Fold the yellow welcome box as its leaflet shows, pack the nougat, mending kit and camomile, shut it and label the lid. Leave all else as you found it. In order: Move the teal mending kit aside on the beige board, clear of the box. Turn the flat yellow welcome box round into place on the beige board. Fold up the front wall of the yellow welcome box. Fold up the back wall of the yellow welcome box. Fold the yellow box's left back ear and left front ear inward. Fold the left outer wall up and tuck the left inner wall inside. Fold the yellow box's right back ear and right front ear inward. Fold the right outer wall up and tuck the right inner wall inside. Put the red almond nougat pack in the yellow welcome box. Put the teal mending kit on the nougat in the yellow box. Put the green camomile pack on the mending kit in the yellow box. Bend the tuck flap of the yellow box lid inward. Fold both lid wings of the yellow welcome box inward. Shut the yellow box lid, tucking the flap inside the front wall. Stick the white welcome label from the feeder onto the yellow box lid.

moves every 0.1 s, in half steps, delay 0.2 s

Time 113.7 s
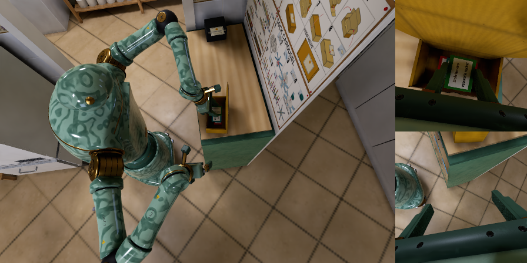C569 R485695285526588539596472499110e430655205 L509708352549587497494500400048e460640419

L506534499499500498511
L503520501
hold
hold
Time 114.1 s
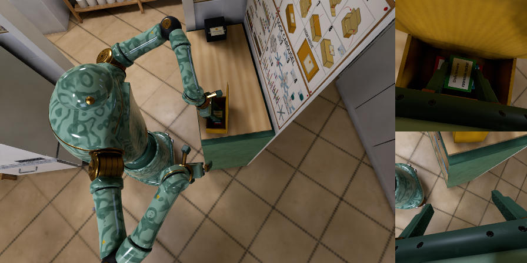C569 R485695285526588539596472499110e430655205 L511718352550587497494500400057e462646418

hold
hold
R532492533504500507481 L491450505e486464508
R564486563508502514463 L484406513497498504496e471440522
R577484579509502516500 L489402533484488520500
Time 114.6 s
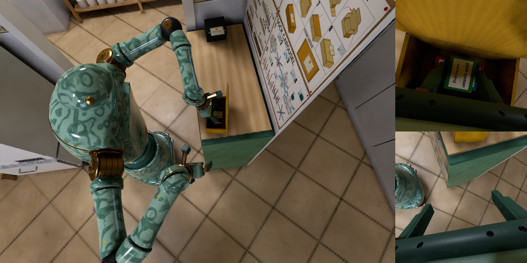C569 R485695285526588539596472499110e430655205 L511718352550586497494500400059e463646418

R577486579509502516480 L499422553468474538493
R580484580509502516500 L508434569459466547500
R580484580510502518481 L510440577456464549495
R580482580511504517500 L509442579454464550500
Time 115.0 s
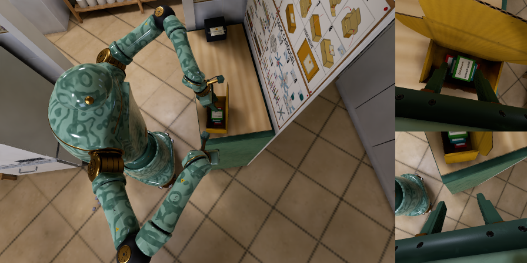C569 R502691302515589544599485496054e453643222 L510699360535593489508485401050e455640431

R572484575509504513500 L511446578454464550495
R545490546507502508500 L512448573455464552500
R516496516 L512452564455464552500
L513462536454466550500
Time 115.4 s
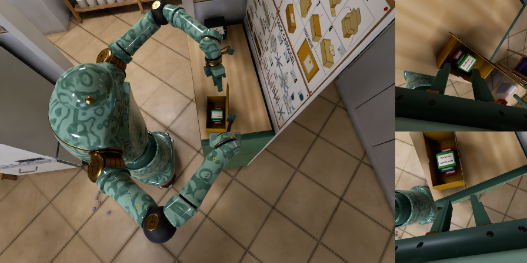C569 R517689316506587548600497494035e465642236 L512688374511593466538465415040e451644440

L516478512454466550500
R500498500 L519490494455464552500
L520494487457464551500
L520494482456464549500
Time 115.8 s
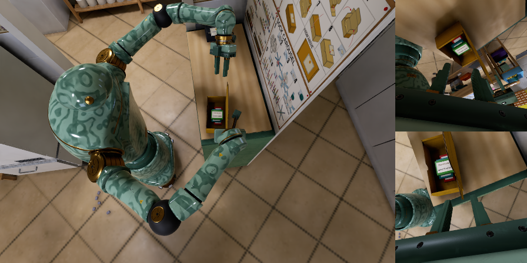C569 R519688318505587550600498494035e466642238 L515680383490573433575462446040e453652441

L520494482454464550500
L520494482454464550500
L519494485457466546500
L510496490473478530500
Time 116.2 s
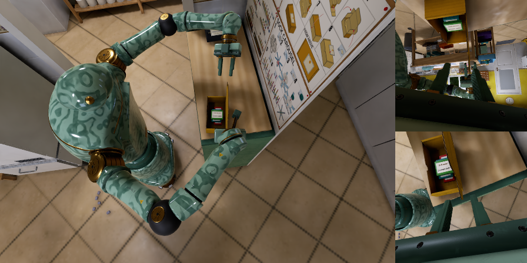C569 R519688318505587550600498494035e466642238 L519679381488547413594478475040e455661441

L503498496
hold
hold
hold
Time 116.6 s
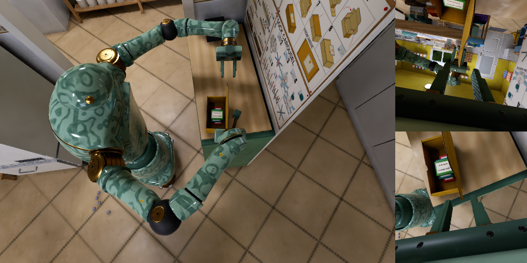C569 R519688318505587550600498494035e466642238 L522678379495526404600497494040e454668443

hold
R499520512500500500497 L498504476500500500495
R502540524501500502495 L498510454499500503490
R501552531 L496516443
R502546529501502502500 L497514449
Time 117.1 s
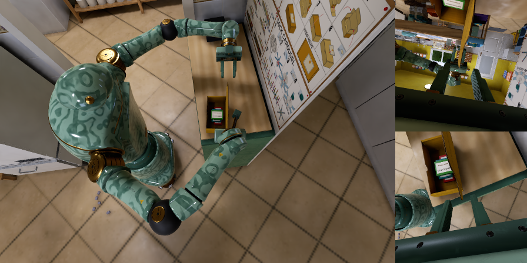C569 R519691320505587550600498494030e468644240 L522679375494526404600497493030e455669442

R498528517 L496506468
R498508505500500500500
hold
R498498501500500500470 L498500501500500500470
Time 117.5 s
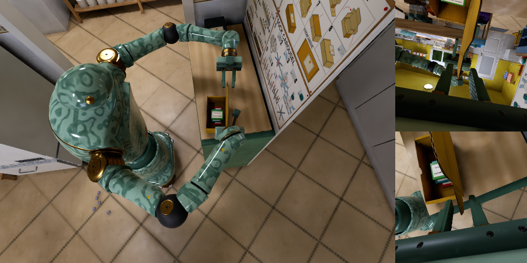C569 R519699325504586550600500493030e470647242 L522681366494526404600498494030e456671440

hold
hold
hold
hold
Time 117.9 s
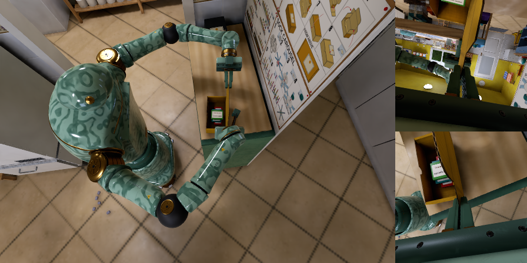C569 R519699325504586550600500493001e470647242 L522681367494526404600498494001e456671440

hold
L492500502499500473500
L485500501497500445500
L483502502495500432500
L483504502495500432500
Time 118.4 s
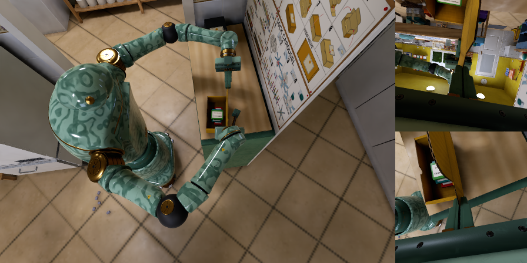C569 R519699325504587550600500493001e470647242 L521682367499526403598480494001e453673444

L485506501495502432500
L485508501497502431500
L485510501495500432500
L488510502495500432500
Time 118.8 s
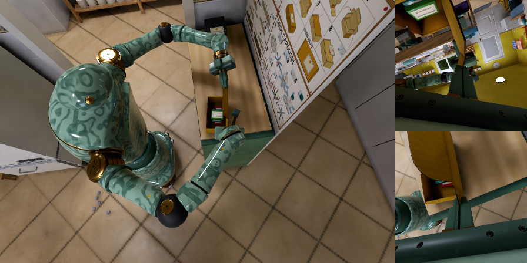C569 R519699325504587550600499493001e470647242 L518683367509521403580440495001e448678450

L489512501495502432500e477538512
L491512500495502432500e481540506
L494514501496500434500
L494514501495500432500
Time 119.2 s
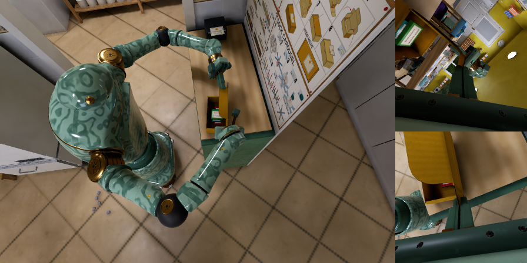C569 R519699325504587549600499493001e470647243 L516686367518509402536407498001e441688453

L496514502495500432500
R499500498 L500514500495500432500
L502514499497500431500
L503512501496500443500
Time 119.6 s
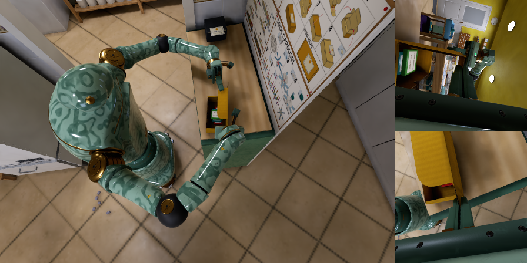C569 R519699325504587550600499493001e470647243 L515689367520497402487401501001e439699451

L498498501500500500500
L496484500504500557515
L496478500507500585500
L496480505505500581500
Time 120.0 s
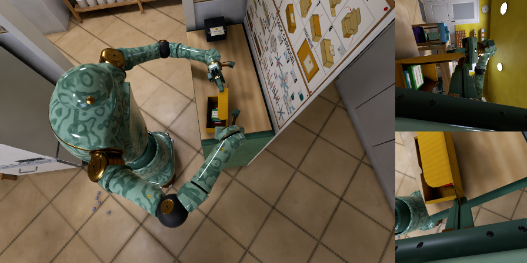C569 R519699325504587550600499493001e470647242 L515690367519494402476403501001e439703448

L494486526504500553500
L491492546
L488496557
L488496554502502495503
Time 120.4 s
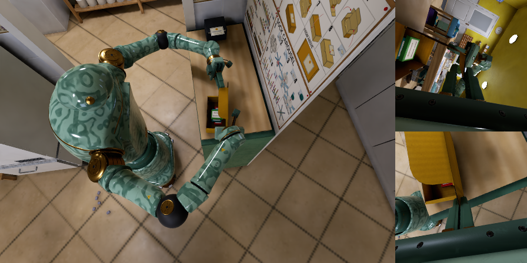C569 R519699325504587550600500493001e470647242 L514687372519506402523403498016e438691455

L499496537515518474500
L510500518528536451504
L515498506533546439500
L515498506534548436503
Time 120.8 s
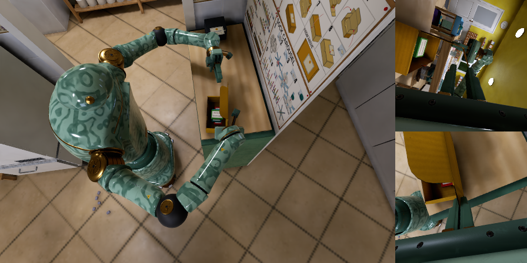C569 R519699325504587550600500493001e470647242 L514686380508513401504401487021e440687455

L513498507535548434500
L513498507535548435503
L513500507535548435500
L513498507535548435503
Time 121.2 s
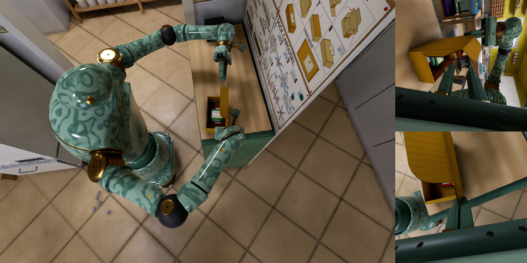C569 R519699325504587550600500493001e470647242 L517686382487538408453416472027e453675444

L513498507535548435500
L515498508535548435503
L514500508535548435500
L513500507535546438500
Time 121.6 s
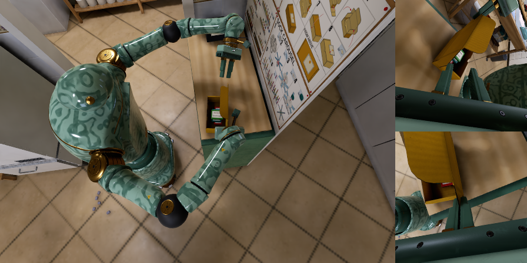C569 R519699325504587550600500493001e470647242 L520686384482563425417450477033e458665436

L512510501530540443500
L511520494524534453500
L504516495514520472500
L501504497
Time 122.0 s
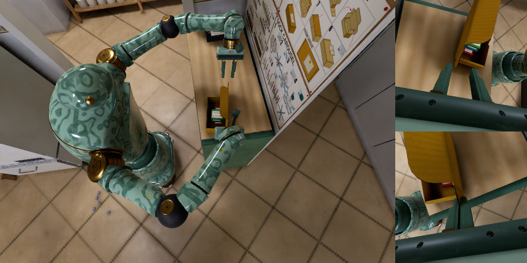C569 R519699325504587550600500493001e470647242 L522688384494584446400493500033e458657435

hold
hold
L498518488500502500500
L497540474500502500497
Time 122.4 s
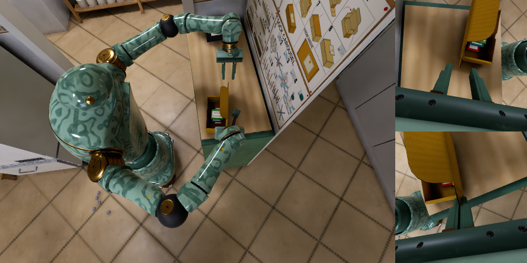C569 R519699325504587550600500493001e470647242 L523689384498587450400501506033e458657436

L499550469500502500500
L498544471500502500500
L498526483
L499508494
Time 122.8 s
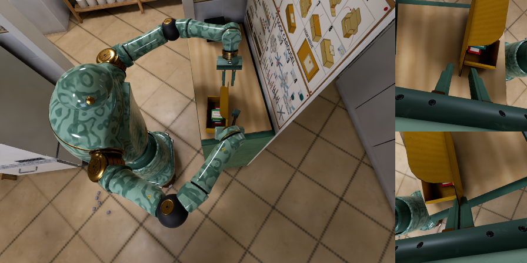C569 R519699325504587550600500493001e470647242 L523698378497587450400501508030e459662434

hold
L497500499500500500470
hold
hold
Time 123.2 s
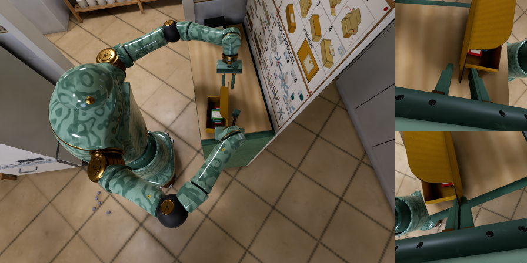C569 R519699325504587550600500493001e470647242 L523700378497587450400501508030e459663434

L500498500
hold
hold
R494498501500528500506 L491498500499464498506
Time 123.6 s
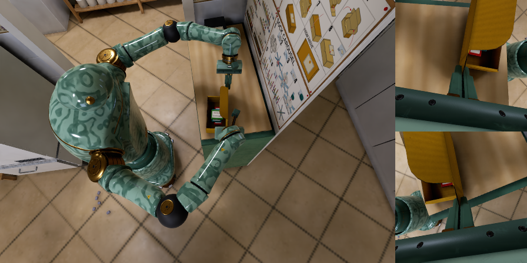C569 R519699325504587550600499493001e470647242 L523700378497587450400501508001e459663434

R490498503500556500500 L482498501499430498500
R488500507500568500500 L475498500499416498500
R490500507500570500500e486454508 L478498496498416496500
R491500509499572498500e491450521 L478498494496418497500
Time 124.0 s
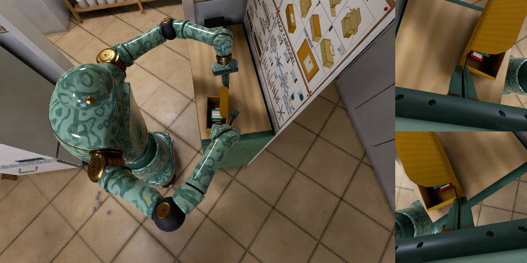C569 R518699325517586547595499468002e469645240 L521700378513587452403501476001e455665441

R490500510500572496500e498456533 L478498494495418496500
R491502512502570492500e501458545 L481500490495420491500
R491504512503570489500e506460558 L482502487495420487500
R492504514504570486500 L481504485492418486500
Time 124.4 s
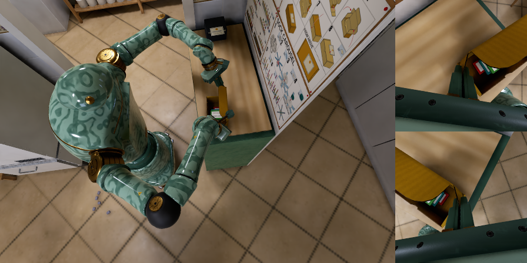C569 R516699328544584532562497421002e466634246 L516700376545585471440504420002e449666449

R492504515506568485500 L482504484490420485500
R494506515508564486500 L487504484490426485500e533472452
R495506512511556483500 L487504484490434482500e532452446
R494508510511538478500 L486506487492450477500e524450453
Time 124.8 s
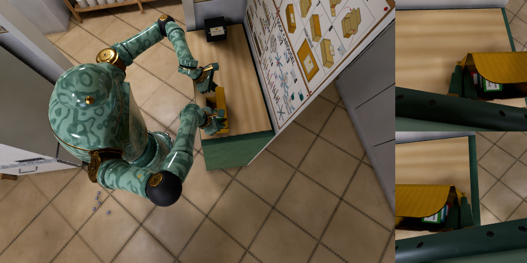C569 R515700330561579512522498402002e468629257 L513701374562578495488503401002e452664445

R492508507506520474500 L485508492495468473500e513442461
R493510504504504473500 L485510494499484473500e503416460
R494510501502496474500 L485510497500492475500e496398447
R489512501500496484500 L485512497501498486500e496428454
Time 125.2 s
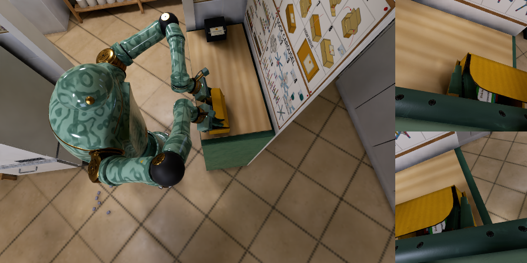C569 R514701332576565501498504400002e470627270 L510702372575564514521496402001e457649433

R487516500499498494500 L486518499e498462471
R487522500498498501500 L485524501501502502500e500482479
R486526499495492503500 L485528501503506505500e499486489
R491522496487480505500 L489522506511518508500e490480499
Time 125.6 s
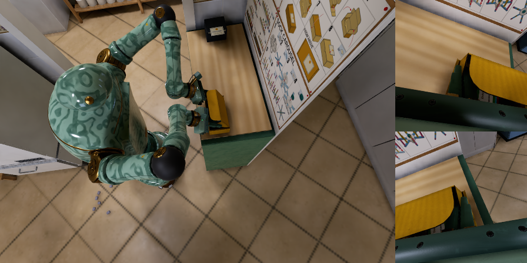C569 R512704332582558504500507400002e471628273 L507705371581557514521494402001e457638426

R497514495481470503500 L493514508517530507500e482474512
R500508496486476503500 L495508507513522507500e484480513
L497506504e494494506
L496506502500502504500e498500501
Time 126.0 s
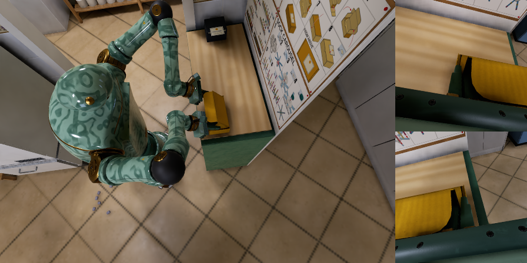C569 R510706331581558512515499401002e471628270 L506707372582557507507502400002e455634427

hold
hold
L498504505500502504518
L494504510501502506500
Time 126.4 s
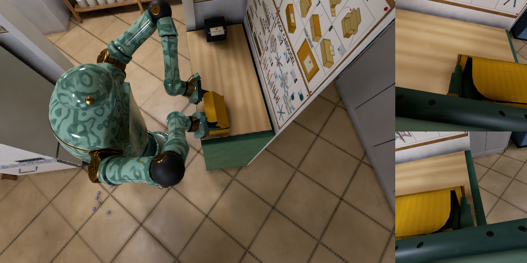C569 R510706331581558512517497401002e470627269 L506707372582557506506503400002e454633427

L477500508499500512500
L458494502497500520500e482484517
L448486501497500529500e473474521
L451478506498500533500
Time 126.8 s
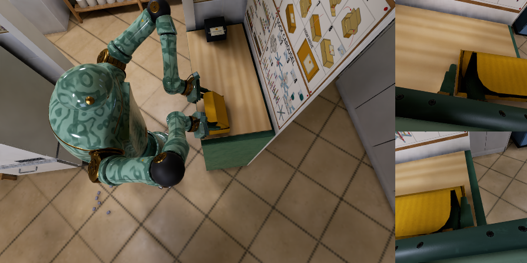C569 R510706331580558512517497401002e470627269 L502707373578562506505503400020e453633429

L463478524497498536500
L480480543498504535503
L502476533509538525500
L521470514518576513503
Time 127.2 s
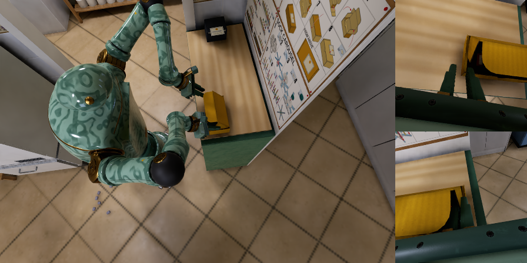C569 R510706331580558512517498401002e470627269 L493703376562579504504502400020e446628436

L530468504522594506500
L529468503522596504500
L529468503522594504500
L529468503522594504504
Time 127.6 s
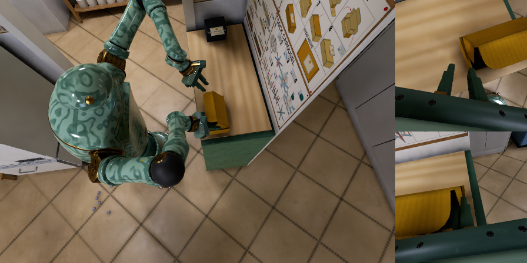C569 R510706331580558512517497401002e470627269 L498697380548586482445514418025e435630449

L528470501522594504500
L528472496521592505505
L520484473509566525500
L509496445500534546500
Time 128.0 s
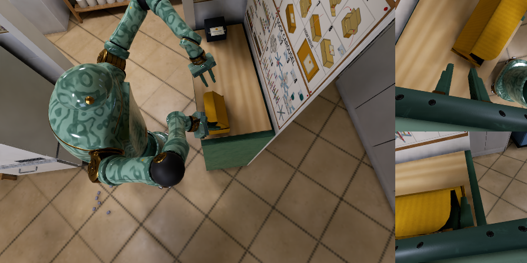C569 R510706331580558512517497401002e470627269 L504690380528591469406520474034e439632448

L501508422496512543500
L497514415496504527500
L496512443
L498504476499500503500e506494481
